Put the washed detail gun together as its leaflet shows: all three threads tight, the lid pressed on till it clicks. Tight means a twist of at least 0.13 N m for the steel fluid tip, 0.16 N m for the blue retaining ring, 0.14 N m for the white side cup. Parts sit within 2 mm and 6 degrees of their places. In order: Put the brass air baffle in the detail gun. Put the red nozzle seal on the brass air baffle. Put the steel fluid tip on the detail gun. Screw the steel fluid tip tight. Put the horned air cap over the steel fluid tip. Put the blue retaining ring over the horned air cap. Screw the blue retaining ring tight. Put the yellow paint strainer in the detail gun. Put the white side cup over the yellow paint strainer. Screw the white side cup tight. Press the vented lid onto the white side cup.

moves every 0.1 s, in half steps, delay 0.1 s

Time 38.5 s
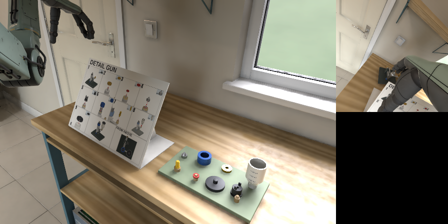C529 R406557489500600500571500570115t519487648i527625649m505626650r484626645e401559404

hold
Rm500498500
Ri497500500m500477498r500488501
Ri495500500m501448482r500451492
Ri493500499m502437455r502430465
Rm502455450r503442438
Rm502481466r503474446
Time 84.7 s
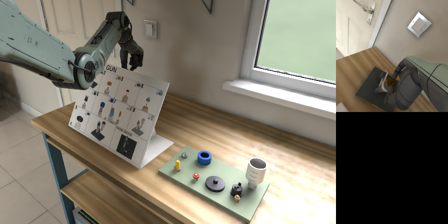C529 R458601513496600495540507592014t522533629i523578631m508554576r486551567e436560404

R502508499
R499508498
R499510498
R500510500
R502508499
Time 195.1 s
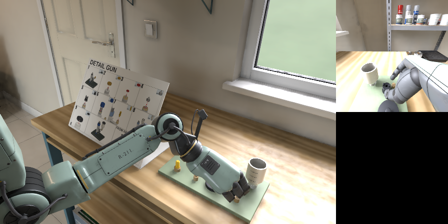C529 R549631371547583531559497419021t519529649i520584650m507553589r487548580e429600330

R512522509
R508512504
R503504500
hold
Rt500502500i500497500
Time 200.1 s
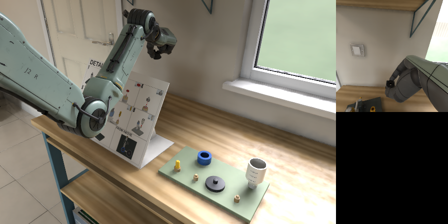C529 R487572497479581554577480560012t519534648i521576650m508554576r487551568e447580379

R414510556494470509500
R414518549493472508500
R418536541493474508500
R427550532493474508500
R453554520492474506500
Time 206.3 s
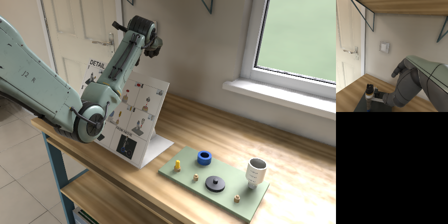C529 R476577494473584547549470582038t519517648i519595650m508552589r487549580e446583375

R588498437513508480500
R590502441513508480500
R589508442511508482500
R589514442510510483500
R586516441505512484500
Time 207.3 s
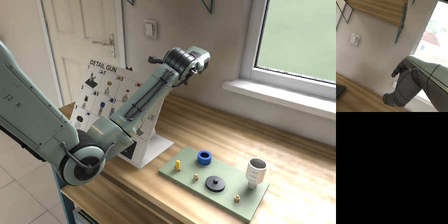C529 R524583460508580559548444568038t519517648i520595650m508552589r487549580e451592352

R545542417482512499500
R536546414480512503500
R523548413476510505500
R513552413475508506500
R503556416475508506500
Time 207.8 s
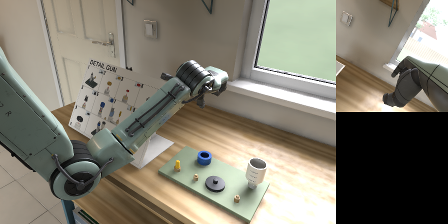C529 R536595436513589544555457571038t519517648i520595650m508552589r487549580e450594344

R494562418475508506500
R487568425473506507500
R484574435472506509500
R488570454472506509500
R494562475470504510500
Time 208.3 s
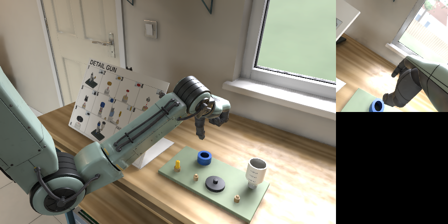C529 R534616412508598518563481575038t519517648i520595650m508552589r487549580e443597337

R497542492474504509500
R501522502483502507500
R500510503491500504500
hold
hold
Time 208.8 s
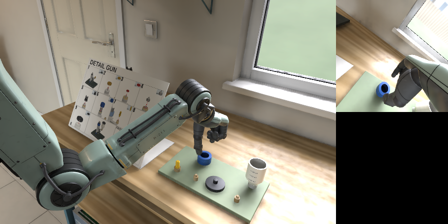C529 R533624409502600503565497576038t519517648i520595650m508552589r487549580e446596340

hold
hold
R502518499
R502536499
R500538500500502500500
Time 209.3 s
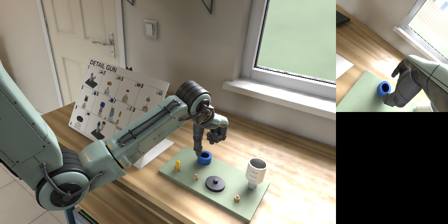C529 R533628409502600502565497576038t519517648i520595650m508552589r487549580e445596340

R501532502
R501530502
R500528500
R499516498
hold
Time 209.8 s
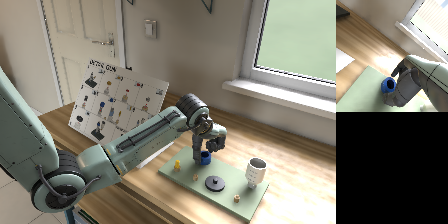C529 R533635409502600502566497575038t519517648i520595650m508552589r487549580e444596339

R500500500
Rt500502500i500498500
Rt500506500i500495500
Ri500495500
Rt500504500i500495500
Rt500503500i500495500
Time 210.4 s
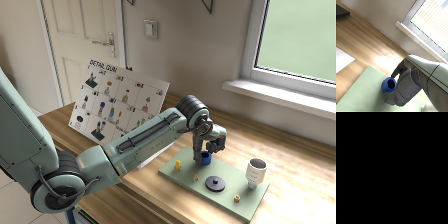C529 R533635409502600502566497575031t519522648i520591650m508552589r487549580e444596339

Rt500503500i500495500
Rt500503500i500495500
Rt501500500i500498499
Rt501504500i501495499m500500499r500500499
Rt501508499i501492499m500500496r500500496
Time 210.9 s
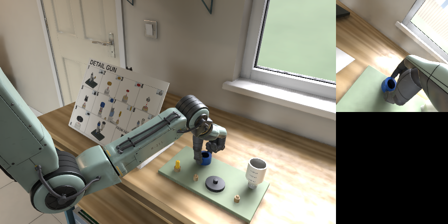C529 R533635409502600502566497575027t519523649i520586650m508552589r487549580e444596339

Rt501510498i501491498
Rm500500496r500500496
Rt501511498i501490498m500500496r500500497
Rm500500496r500500497
Rt500510499m500500496r500500497
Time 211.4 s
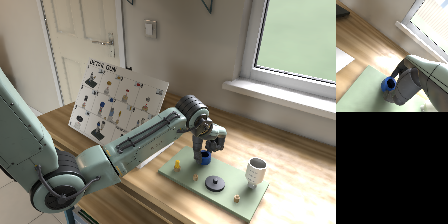C529 R533635409502600502566497575025t520525648i520586649m508552583r487549574e444596339

R500496500m500500496r500501497
R500480500502500499500
R501458504505498496500m500501497r500501497
R505436516510498490500
R507420532516496485500
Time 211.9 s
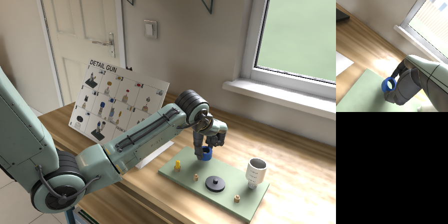C529 R534627411506600506565491575026t519525649i520586650m508553577r487550569e444596339

R508418551521496485500m500501498r500501498
R512424566521496485500
R509430576521494485500
R506434578521494485500
R496436578521496485500
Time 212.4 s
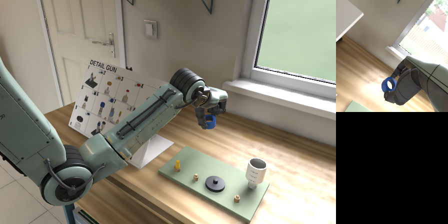C529 R537607428518595524559470575026t519525649i520586650m508554575r487551567e446595342

R487436580521496485500
R477440579519494486500
R470442580519494486500
R460444577518494487500
R449446572516494488500
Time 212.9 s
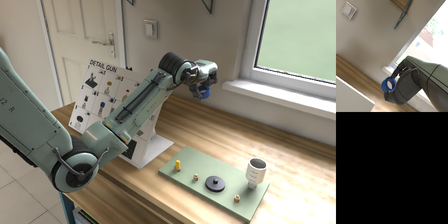C529 R532590451530586541550450570026t519525649i520585650m508554575r487551567e447593349

R441450568516494491500
R433452564512494493500
R426456562508494497500
R421460558503494498500
R417464556498492501500t502511498r500501500
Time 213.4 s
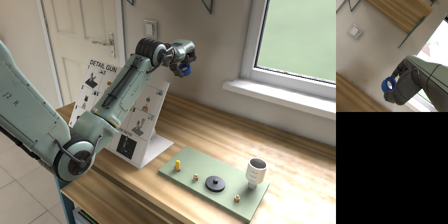C529 R514577469532580551543440567026t519525649i520585650m508554575r487551567e443592356

R414466556494492505500
R414470556490494507500
R414474556486494508500
R413480557483494510500
R412484560481494511500
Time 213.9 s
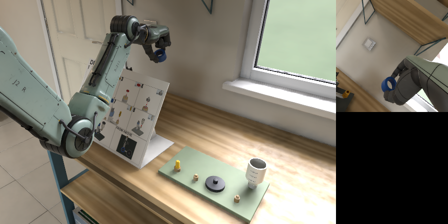C529 R487568487524587544542450576026t520525649i520586650m508554575r487552567e439586373

R415492563478494511500
R417498566478492511500
R421510571478492511500
R428522571478494511500
R439542565477496512500
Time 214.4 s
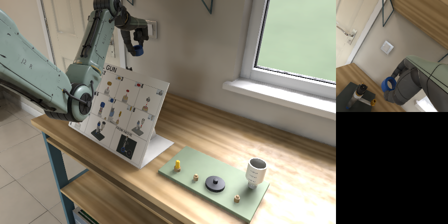C529 R467570503514595528541469586026t520525649i520586650m508554575r487552567e436576389

R451558558477496512500
R473558540476494511500
R491548522478494511500
R500532507484496509500
R504520499491498504500
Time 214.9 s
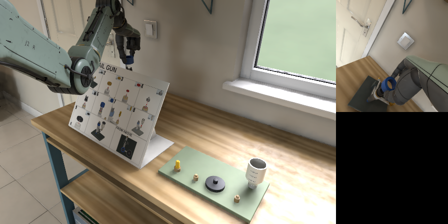C529 R457584513502600504539495592026t520525649i520586650m508554575r487552567e434562403

R503508498497500502500
hold
hold
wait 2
R500502500
R501508502497500500500
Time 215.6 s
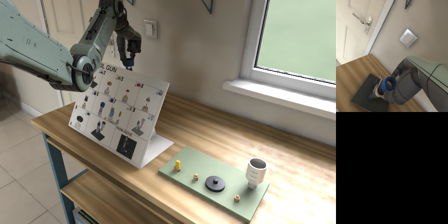C529 R457585513501600503539497592026t520525649i520586650m508554575r487552567e435561403

R501512502496500501500
R501510502
R502510499
R500510497
R499510498
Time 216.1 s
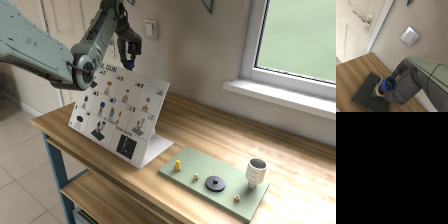C529 R458588513501600501539499592026t520525649i520586650m508554575r487552567e435561404

R500510500
R500510500
R500510500t500510498
R500510500
R500510500
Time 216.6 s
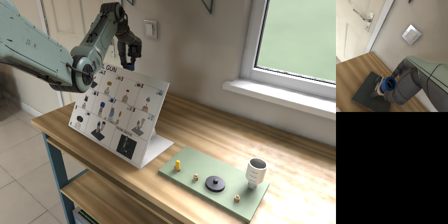C529 R457591513501600501539499592026t519525648i520586650m508554575r487552567e435562403

R500510500
R500510500
R500510500
R502510499
R502510499
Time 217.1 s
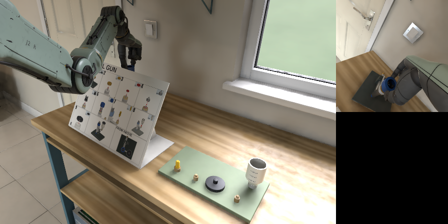C529 R457594513501600501539499592026t519525648i520586650m508554575r487552567e435563402

R500510500
R499510498
R499510498
R500510500
R500510500
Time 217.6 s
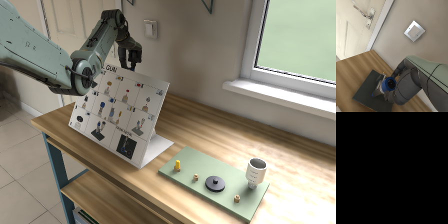C529 R457597513501600501539499592026t519525648i520586650m508554575r487552567e434564401

R500510500
R500510500
R500508500
hold
hold
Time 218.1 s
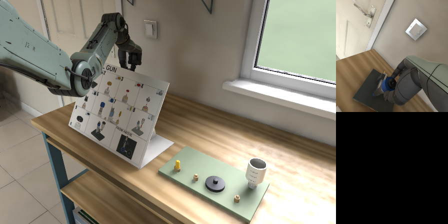C529 R457599513501600501539499592026t519525648i520585650m508554575r487552567e434564401

Rt500503499i500497499m500500501r500500501
Rt500496500i500504500m500500503r500499502
Rt498496500i502505500r500499503
Rt491498500i509502500m500500503r500499503
Rt483503500i517497500m500500503
Rt479509500i519491500r500500502
